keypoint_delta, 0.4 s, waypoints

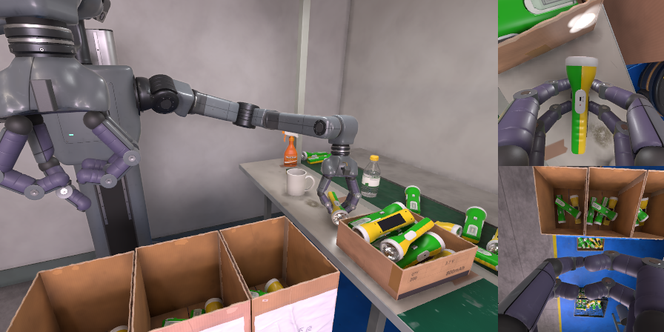R -228 158 315, 0 100 0, 91 0 41, 0, tips 0 0 176, 22 14 130, -22 14 130, -22 -13 130. L 289 427 768, -2 98 -19, -100 0 10, 29, tips 22 23 175, 22 -25 176, -22 -22 175, -22 19 176. Camera 481, 0 34 94, 100 1 0

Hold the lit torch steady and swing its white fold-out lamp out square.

R488503552538498475539493471t500499500i500500500m500500500r500500500 L461437494485488479456500494t500479490i500533485m500532485r500469485
